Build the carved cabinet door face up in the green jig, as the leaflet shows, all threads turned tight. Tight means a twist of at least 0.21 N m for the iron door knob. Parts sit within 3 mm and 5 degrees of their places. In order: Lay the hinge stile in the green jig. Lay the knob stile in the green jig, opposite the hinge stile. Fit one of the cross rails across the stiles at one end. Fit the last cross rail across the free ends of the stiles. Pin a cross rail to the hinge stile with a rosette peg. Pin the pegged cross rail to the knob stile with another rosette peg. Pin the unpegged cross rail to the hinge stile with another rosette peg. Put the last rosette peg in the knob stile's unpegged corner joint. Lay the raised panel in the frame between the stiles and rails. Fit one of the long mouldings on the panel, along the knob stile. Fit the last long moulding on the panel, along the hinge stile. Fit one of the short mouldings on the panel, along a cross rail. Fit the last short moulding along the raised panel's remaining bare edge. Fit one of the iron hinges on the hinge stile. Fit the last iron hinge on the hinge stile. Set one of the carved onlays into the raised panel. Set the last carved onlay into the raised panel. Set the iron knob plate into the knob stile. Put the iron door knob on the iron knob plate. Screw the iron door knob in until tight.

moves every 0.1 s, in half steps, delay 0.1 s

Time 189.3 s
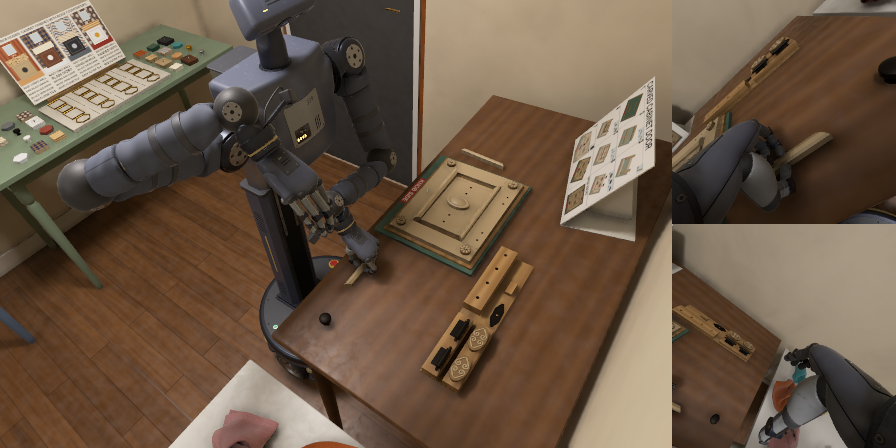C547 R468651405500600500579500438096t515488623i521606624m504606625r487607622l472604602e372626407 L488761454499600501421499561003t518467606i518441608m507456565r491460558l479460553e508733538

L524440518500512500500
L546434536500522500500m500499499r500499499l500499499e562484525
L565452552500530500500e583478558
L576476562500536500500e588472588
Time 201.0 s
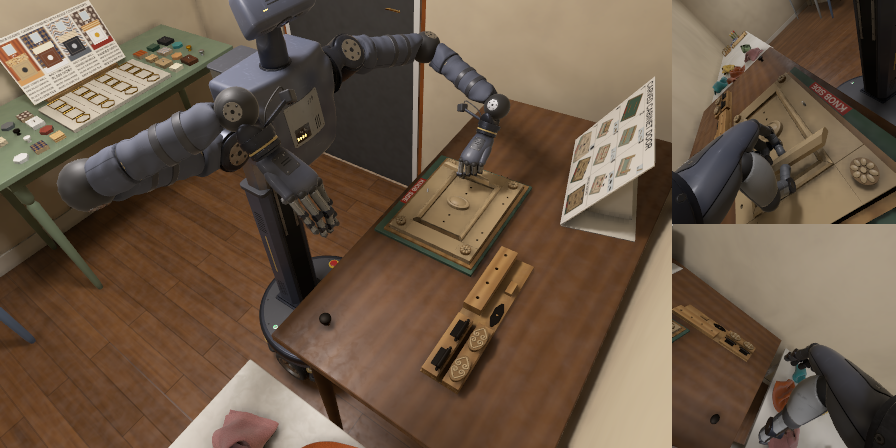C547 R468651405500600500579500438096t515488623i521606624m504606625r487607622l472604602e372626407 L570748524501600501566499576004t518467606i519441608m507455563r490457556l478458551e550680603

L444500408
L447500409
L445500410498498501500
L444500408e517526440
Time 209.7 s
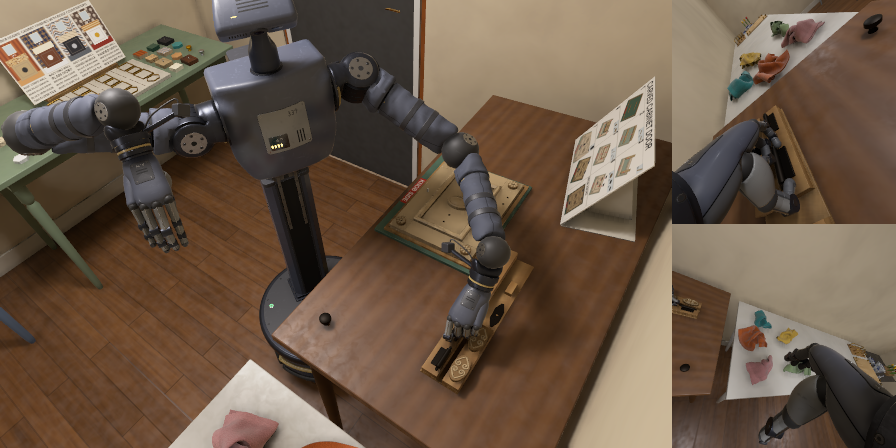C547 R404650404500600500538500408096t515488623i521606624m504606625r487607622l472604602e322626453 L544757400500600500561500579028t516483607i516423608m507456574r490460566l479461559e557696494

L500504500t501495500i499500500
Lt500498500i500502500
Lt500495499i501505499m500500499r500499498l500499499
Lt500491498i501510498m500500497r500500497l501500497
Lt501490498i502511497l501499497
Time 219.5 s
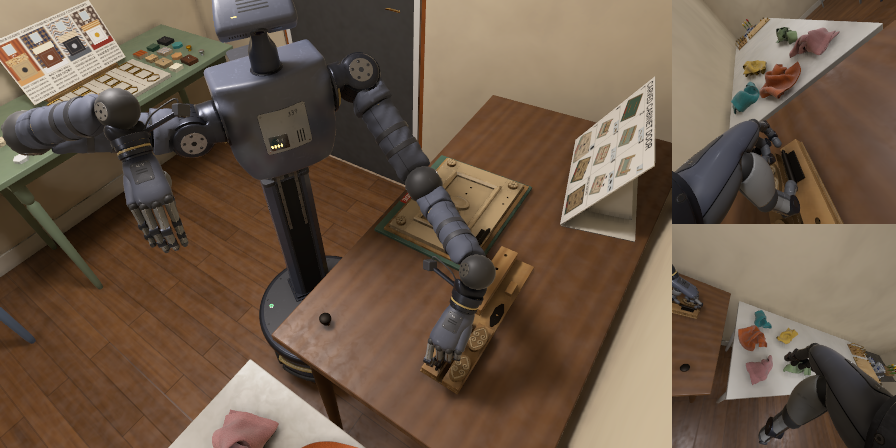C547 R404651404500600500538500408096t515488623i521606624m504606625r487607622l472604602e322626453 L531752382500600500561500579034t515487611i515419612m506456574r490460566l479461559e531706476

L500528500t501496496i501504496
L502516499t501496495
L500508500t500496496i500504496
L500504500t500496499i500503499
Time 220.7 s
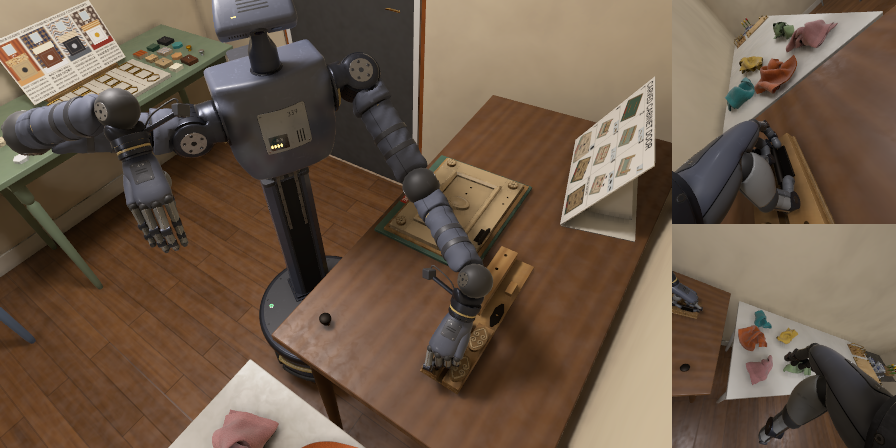C547 R404651405500600500538500408096t515488623i521606624m504606625r487607622l472604602e322626453 L531757382500600500561500579027t516482607i516423608m506456570r490460562l479461556e530706475

L500492500m500500497r500500497l500500498
L501480502t500490497m500500497l500500498
L501474502m500500497r500499497l500499498
L502474506
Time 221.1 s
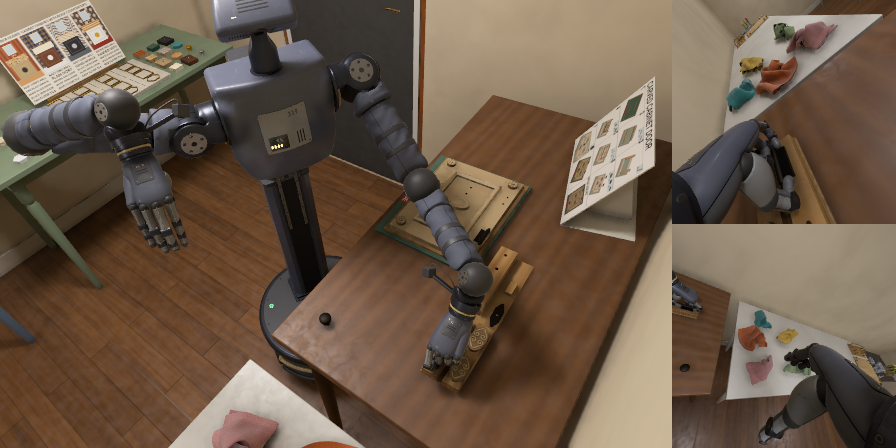C547 R404651404500600500538500408096t515488623i521606624m504606625r487607622l472604602e322626453 L531754382500600500561500579027t517482607i516423608m507456566r490460559l479460553e531706476

L513464523m500500497r500499498l500499498
L524454544
L539462571
L550478590m500499499r499499499l500499499
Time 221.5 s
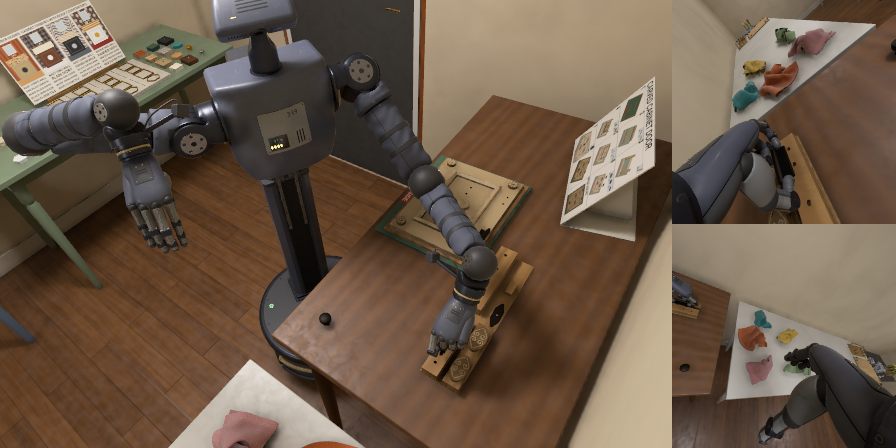C547 R404651404500600500538500408096t515488623i521606624m504606625r487607622l472604602e322626453 L535746391500600500561500579027t517482607i516423608m507456563r490459557l479459551e537710484

L557492600
L555496601
L555500601
L555500601
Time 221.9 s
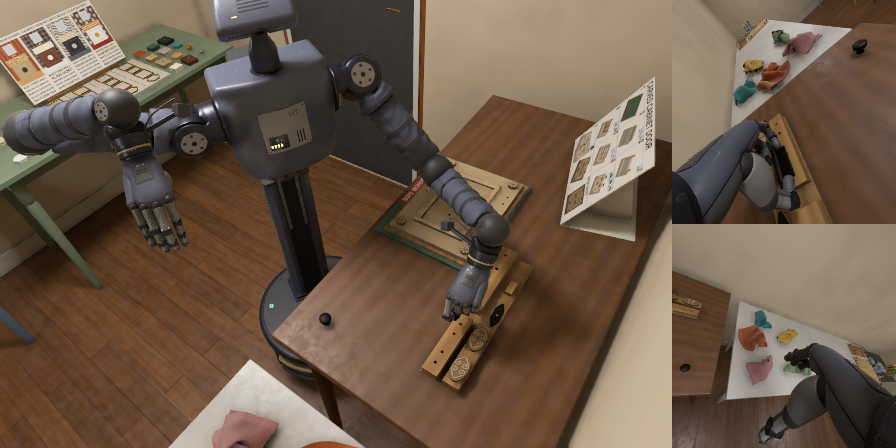C547 R404650404500600500538500408096t515488623i521606624m504606625r487607622l472604602e322626453 L547745412500600500561500579027t517482607i516423608m507455562r490458556l478458551e545715503

L557500602
L557500602
L555500601
L555500601e516494584
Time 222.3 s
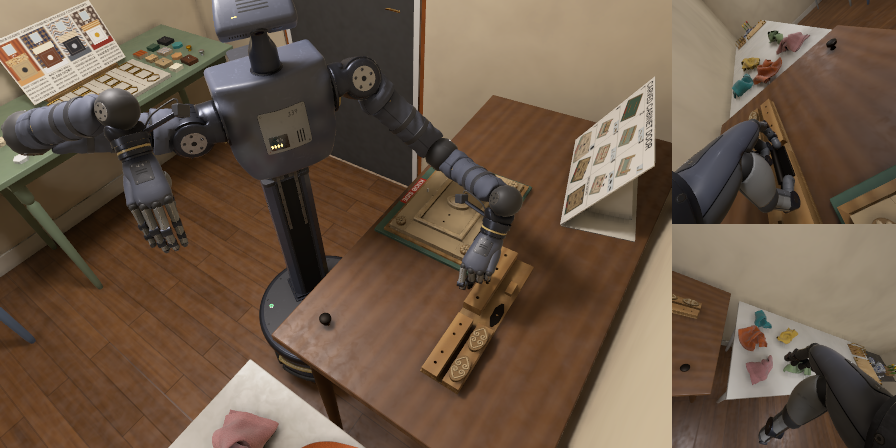C547 R404650404500600500538500408096t515488623i521606624m504606625r487607622l472604602e322626453 L559745433500600500561500579027t517482607i516423608m507455562r490458556l478458551e551716522

L555500601
L555500601
L554500599
L555500601
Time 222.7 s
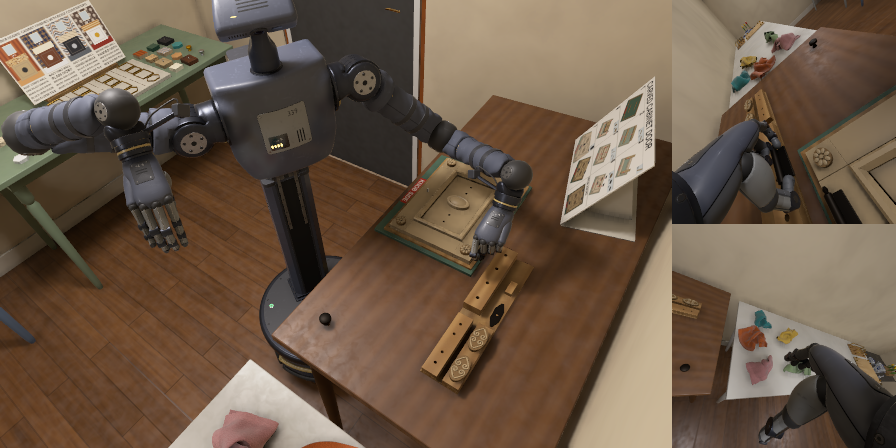C547 R404651404500600500538500408096t515488623i521606624m504606625r487607622l472604602e322626453 L571745455500600500561500579027t517482607i516423608m507455562r490458556l478458551e554713540

L555500601
L555500601
L554500599
L554500599
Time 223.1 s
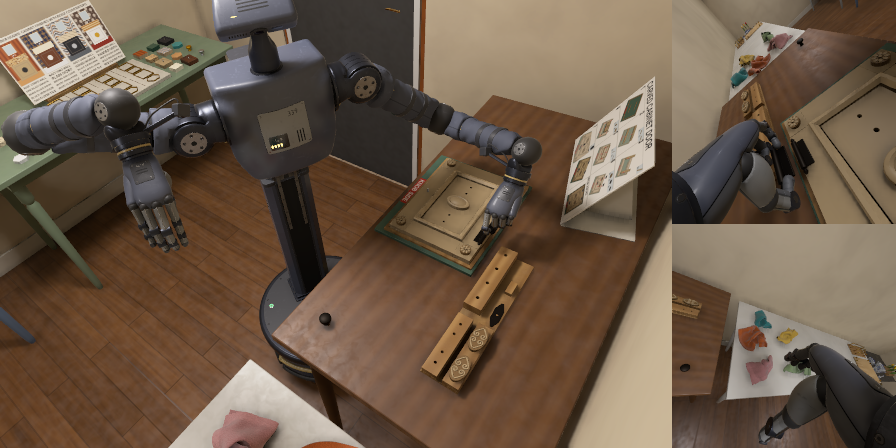C547 R404650404500600500538500408096t515488623i521606624m504606625r487607622l472604602e322626453 L582745476500600500561500579027t517482607i516423608m507455562r490458556l478458551e554708555

L554500599e493484543
L554502599e493486537
L552506594
L546512585
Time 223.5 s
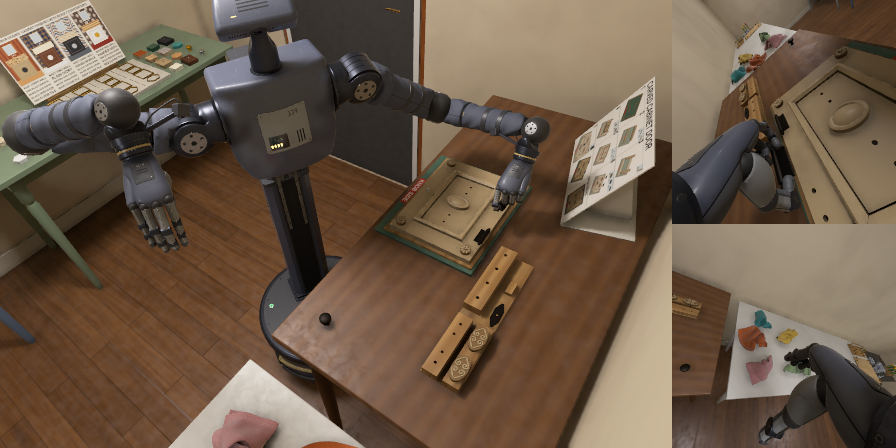C547 R404651404500600500538500408096t515488623i521606624m504606625r487607622l472604602e322626453 L594745497500600499561500579027t517482607i516423608m507455562r490458556l478458551e553705564

L531520557
L515524528
L506518509
L501506502
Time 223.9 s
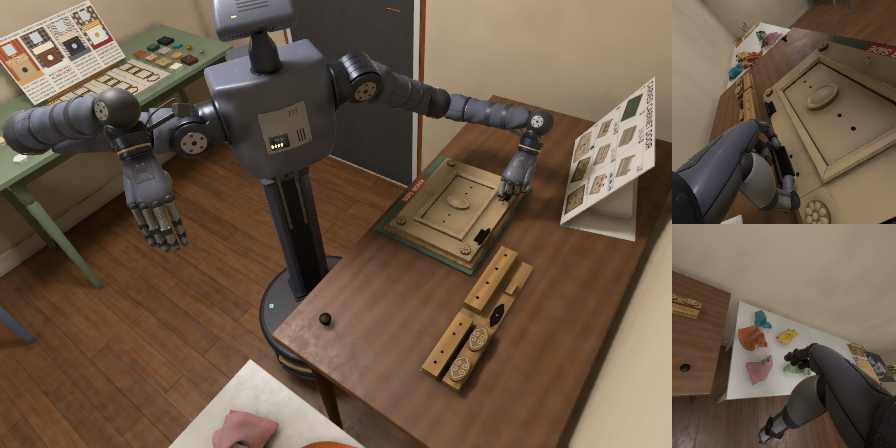C547 R404650404500600500538500408096t515488623i521606624m504606625r487607622l472604602e322626453 L599750505500600500561500579027t517482607i516423608m507455562r490458556l478458551e552704565

hold
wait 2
L499502498
L499506498499502498500
L497508499
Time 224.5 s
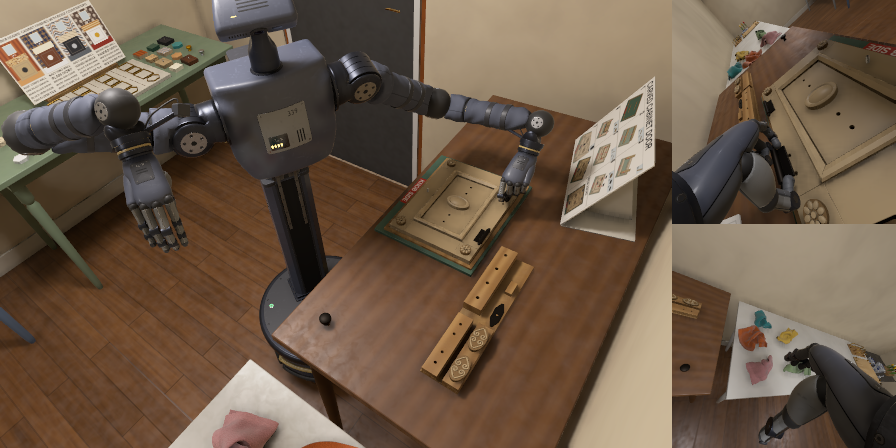C547 R404650404500600500538500408096t515488623i521606624m504606625r487607622l472604602e322626453 L599750505500600500562500579027t517482607i516423608m507455562r490458556l478458551e552704565

L498506501
L498506501
L500508500
L500510500
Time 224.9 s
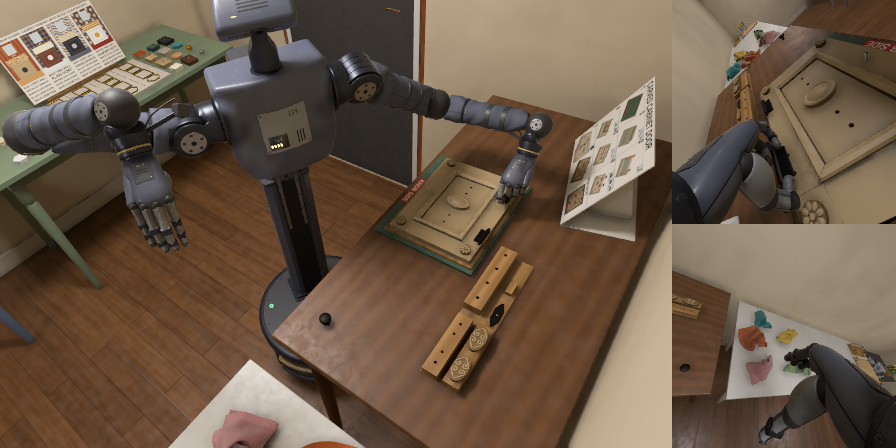C547 R404650404500600500538500408096t515488623i521606624m504606625r487607622l472604602e322626453 L598752505501600500562500578027t517482607i516423608m507455562r490458556l478458551e552705565

L500508500t498490497i502511496r500499499
L500508500
L500510500
L500510500
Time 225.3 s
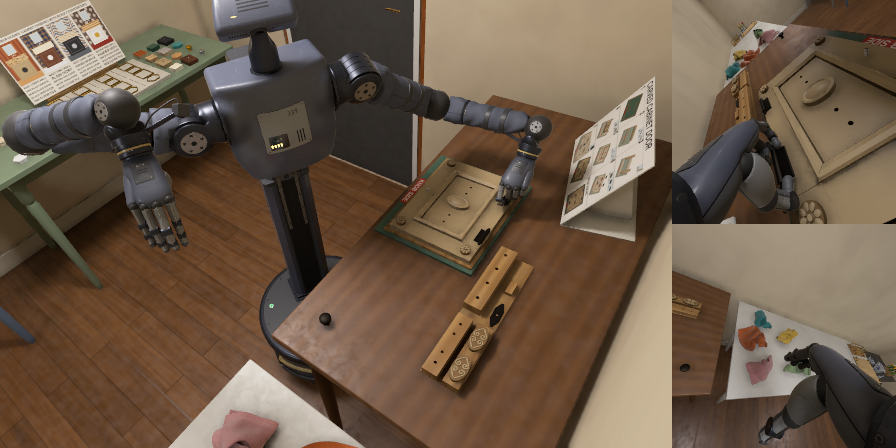C547 R404650404500600500538500408096t515488623i521606624m504606625r487607622l472604602e322626453 L598754505501600500562500578027t515482607i516423608m507455562r490457556l478458550e551705565

L498510501
L498508501
hold
hold
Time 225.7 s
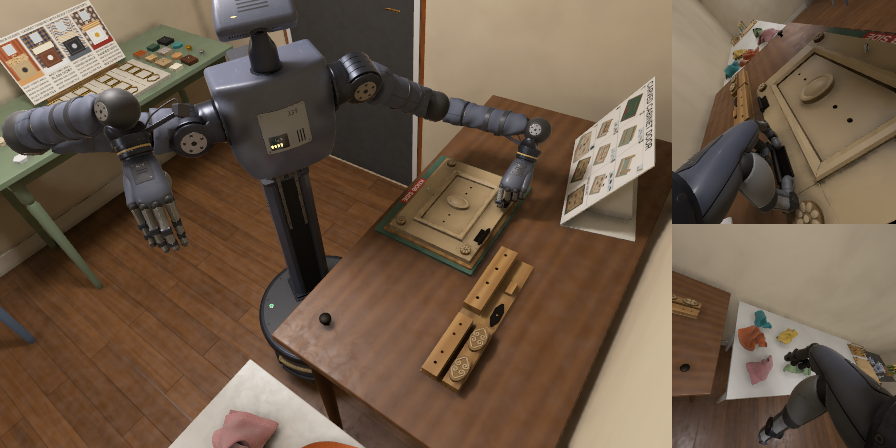C547 R404651404500600500538500408096t515488623i521606624m504606625r487607622l472604602e322626453 L598756505501600500562500578027t515482607i516423608m507455562r490457556l478458550e551706564

hold
L500498500t500495499i501506499
L500496500t501500500i500501500
L500492500t500501500i500498500
L500486500t499503501i499497502
L500474500t499505504i499496504m500500501r500500501l500500501
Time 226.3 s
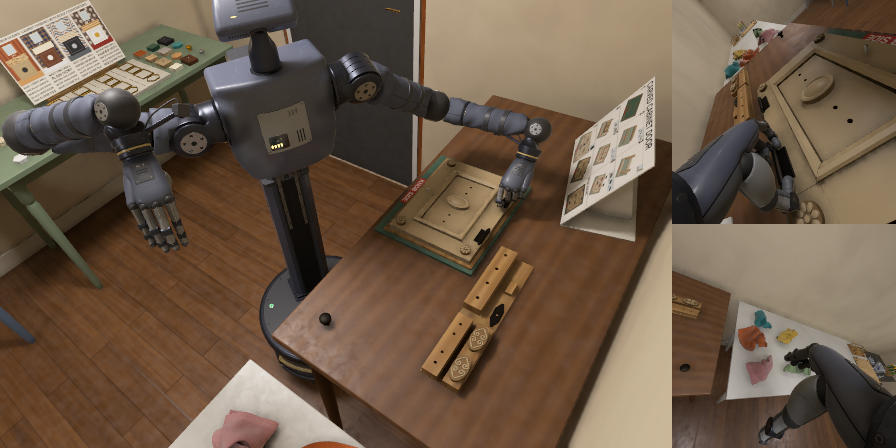C547 R404650404500600500538500408096t515488623i521606624m504606625r487607622l472604602e322626453 L598754505501600500562500578029t515483607i516421609m507455562r490457556l478458550e551705565

L497464493498498501500t500501500i500501499m500501506r500501504l500502504
L483464464498488501500t501499498r500503505l501503504
L469472433500476500500m500500506r500502506l500501504
L460484410500468500500m500500506r500500504l500500502
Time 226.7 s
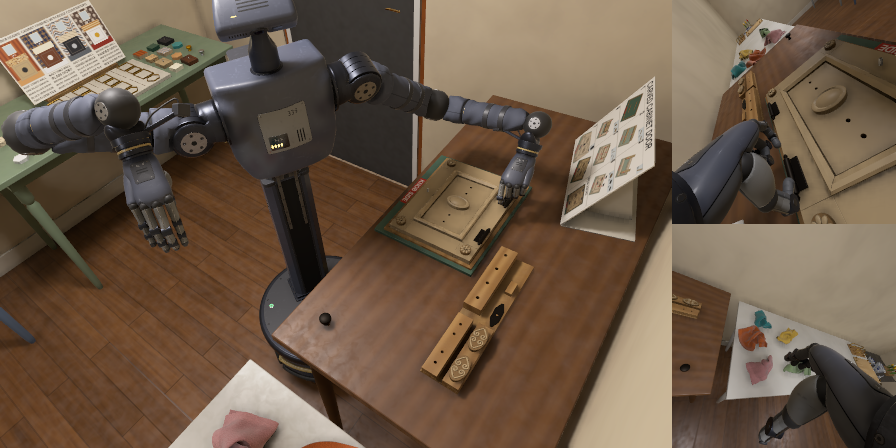C547 R404650405500600500538500408096t515488623i521606624m504606625r487607622l472604602e322626453 L595747498501600500555500584029t516484607i516422608m507456568r490460561l478461555e551706564

L456494399500466500500m500500505r500500504l500500502
L455498395500464500500m500500504r500500502
L455500395498464501500r500500502l501500502
L455500395498464501500r500500502
